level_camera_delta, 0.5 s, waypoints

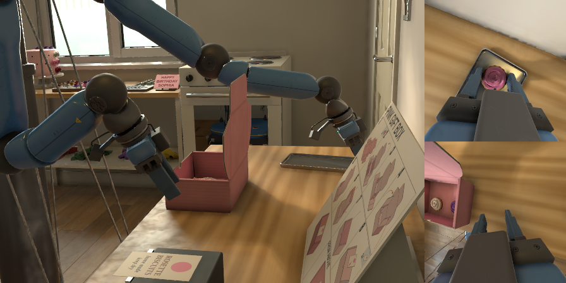R -96 329 951, 45 87 20, 11 17 -98, 43. L 399 414 1342, 45 89 -3, -7 0 -100, 58. Base. Camera 435, -1 25 97, 100 4 0

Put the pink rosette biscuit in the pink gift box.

R500500500 L464432510500502500498 B500500500
